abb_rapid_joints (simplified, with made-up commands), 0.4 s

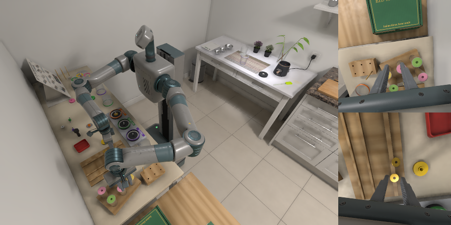R joints 87 -5 -93 87 -93 88 -72, 520 168 43, 0 0 -100, -27 -96 0, 37. L joints 100 67 -89 91 -86 100 -66, 582 517 176, 0 0 -100, 100 0 0, 35. Torso joints 677. Base. Camera 632 909 1048, -44 -53 -72, -78 63 0
T_ROB_R: MoveAbsJ [87.2,-4.8,-92.7,86.9,-92.8,87.6,-72.4], v10, fine, tool0;
T_ROB_R: g_MoveTo 37.1;
T_ROB_L: MoveAbsJ [100.4,67.3,-89.5,91.3,-85.7,99.8,-65.7], v10, fine, tool0;
T_ROB_L: g_MoveTo 34.7;
Set_torso [677.4];
Set_base [0.0,0.0,0.0];

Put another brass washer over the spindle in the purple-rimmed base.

T_ROB_R: MoveAbsJ [85.9,-4.6,-93.5,86.9,-94.1,86.2,-72.6], v40, fine, tool0;
T_ROB_R: g_MoveTo 0.1;
T_ROB_L: MoveAbsJ [100.4,67.3,-89.5,91.3,-85.7,99.8,-65.6], v10, fine, tool0;
Set_base [-0.1,-0.1,0.0];
